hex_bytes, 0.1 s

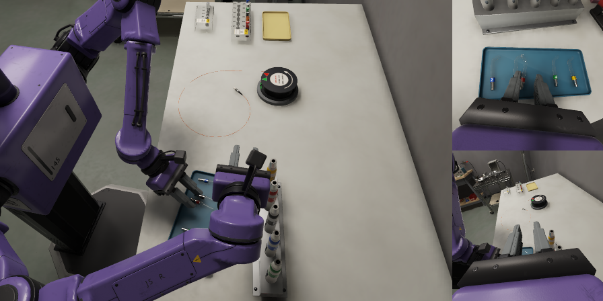R 31 546 358, 11 38 92, 99 5 -14, 26. L -96 770 374, 60 74 -29, -43 0 -90, 29. Camera 816, -1 83 56, 100 1 0

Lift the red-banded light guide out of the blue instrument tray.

800800800800800800B8D82480682F800800800AFC
